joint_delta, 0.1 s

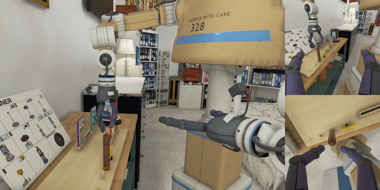R joints 76 17 -101 70 -71 -7 -61, 419 -189 981, -1 0 -100, -90 -43 1, 36, tips 0 -26 146, 0 26 147. L joints 61 25 -101 38 -40 87 105, 383 139 1090, -26 -96 -7, -97 26 1, 126, tips 0 75 146, 0 -74 147. Torso joints 717. Base. Camera 769 410 1223, -64 -75 -18, -76 64 3

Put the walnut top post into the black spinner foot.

R493499496494512493494501t500500500i500500500 L500500500499501501500500 B500500500
